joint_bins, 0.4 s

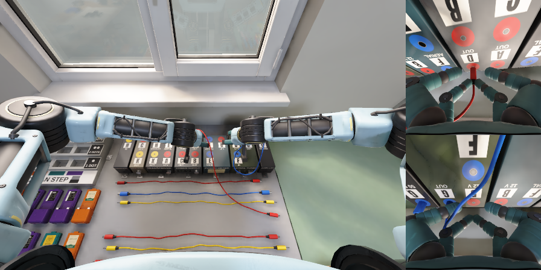R joints 90 41 -118 111 46 -60 -1, 514 -145 93, 50 0 -87, 0 100 0, 32, tips 19 -24 109, 19 24 109, -19 5 128, -19 -6 128. L joints 85 25 -112 104 43 -63 -3, 514 37 93, 53 -8 -84, 17 99 1, 32, tips 19 24 109, 19 -24 109, -19 -9 131, -19 10 131. Torso joints 724. Base. Head 0 53. Camera 128 0 636, 60 0 -80, 0 -100 0

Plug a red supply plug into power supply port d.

128 128 128 127 128 128 128 72 128 128 128 128 128 128 128 128 128 128 128 128 127 128 130 119 143 135 116 73 128 128 128 128 128 128 128 128 128 128 128 128 128 128 128 128 128 128
